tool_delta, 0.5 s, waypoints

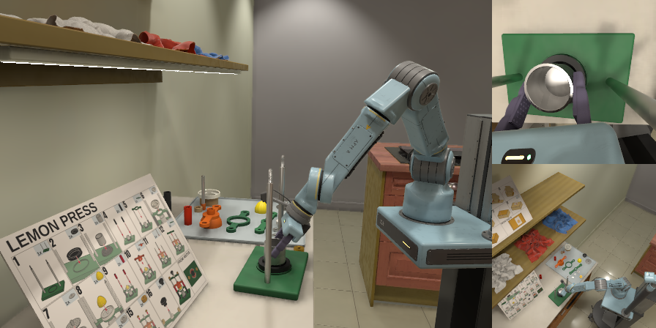R 81 420 946, -57 82 3, 5 -1 100, 54. Base. Camera 495, 0 22 98, 100 -1 0

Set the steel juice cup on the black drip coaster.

R494500510500500500494
